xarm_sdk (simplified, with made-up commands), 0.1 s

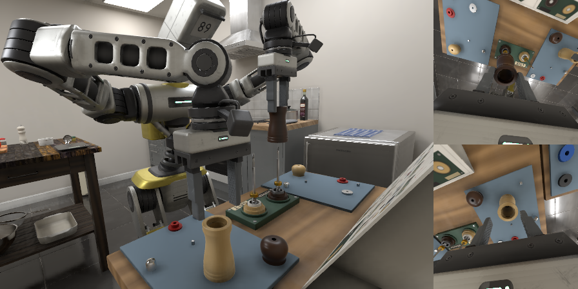R 513 -167 125, 1 0 -100, 2 -100 0, 61. L 407 104 262, 0 -1 -100, 20 -98 1, 46. Base. Camera 792 -356 284, -81 56 -19, 58 81 -5
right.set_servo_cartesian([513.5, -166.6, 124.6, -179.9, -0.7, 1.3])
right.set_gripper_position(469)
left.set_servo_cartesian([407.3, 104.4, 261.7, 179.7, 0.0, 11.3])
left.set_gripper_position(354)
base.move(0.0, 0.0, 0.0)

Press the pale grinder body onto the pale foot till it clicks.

right.set_servo_cartesian([515.9, -172.2, 122.4, -180.0, -0.5, 1.3])
left.set_servo_cartesian([407.0, 105.1, 261.5, 179.7, 0.0, 11.3])
left.set_gripper_position(277)
base.move(0.1, 0.0, 0.0)
